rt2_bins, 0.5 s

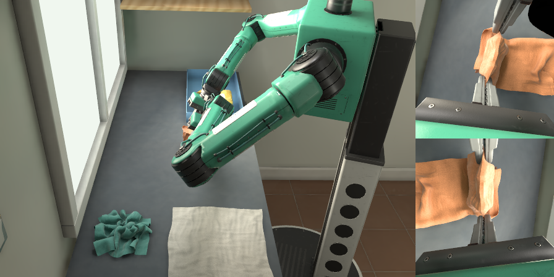R 524 -67 887, 40 28 -87, 76 43 49, 2. L 486 39 891, 54 -17 -83, -81 -37 -46, 2. Base. Camera 74 1309 1782, 22 -80 -55, -96 -29 3

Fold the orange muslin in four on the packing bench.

0 93 108 116 149 101 127 255 94 112 115 145 97 130 255 128 128 128
